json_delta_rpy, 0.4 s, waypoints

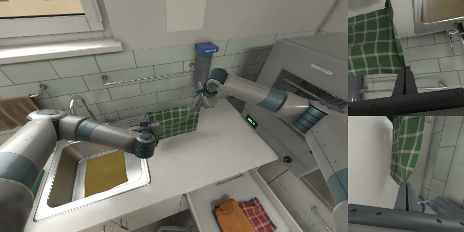R 729 -100 1160, 41 15 -90, 85 30 44, 2. L 623 177 1167, 90 22 -37, -25 97 -4, 2. Base. Head 3 45. Camera 139 4 1668, 70 4 -71, 5 -100 0

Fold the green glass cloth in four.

{"right": {"position": {"x": 0.0, "y": 0.1, "z": 0.2}, "rotation": {"roll": -0.4, "pitch": 0.2, "yaw": -0.1}, "grip": 0.00}, "left": {"position": {"x": -0.4, "y": 0.3, "z": 0.1}, "rotation": {"roll": 0.2, "pitch": 0.5, "yaw": 0.0}, "grip": 0.00}, "base": {"forward": 0.4, "left": 0.2, "turn_left": 0.0}}
